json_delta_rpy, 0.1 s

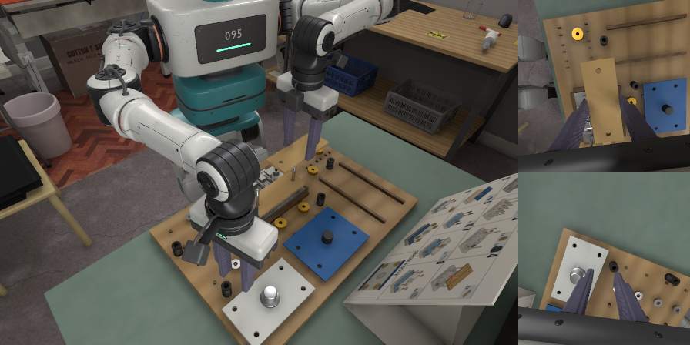R 638 -258 103, 0 0 -100, -91 -42 0, 38. L 447 13 152, 0 1 -100, 98 21 0, 57. Base. Camera 890 -369 619, -62 38 -69, 51 86 1

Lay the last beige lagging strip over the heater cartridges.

{"left": {"position": {"x": -8.3, "y": -18.9, "z": -2.5}, "grip": 0.37}}
